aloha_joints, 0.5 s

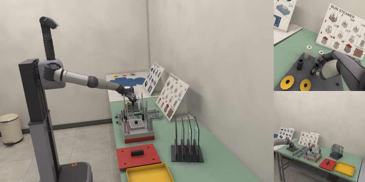R joints 72 4 77 50 -138 -37 102, 655 85 836, 13 42 -90, 95 -30 0, 11, tips 13 29 104, 20 53 105, 5 52 105, -8 34 51. Torso joints 824. Base. Camera 409 -1777 1503, 15 94 -29, 98 -17 -6
[1.255, 0.076, 1.339, 0.867, -2.404, -0.644, 1.788, 0.13, 0.013, 0.029, 0.104, 0.020, 0.053, 0.105, 0.005, 0.052, 0.105, -0.008, 0.034, 0.051, 0.824, 0.000, 0.000, 0.000]

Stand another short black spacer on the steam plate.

[1.509, 0.451, 1.371, 1.432, -2.138, -0.701, 1.464, 0.00, 0.014, 0.043, 0.099, 0.018, 0.046, 0.103, 0.005, 0.045, 0.102, -0.008, 0.034, 0.049, 0.825, 0.000, 0.000, 0.000]
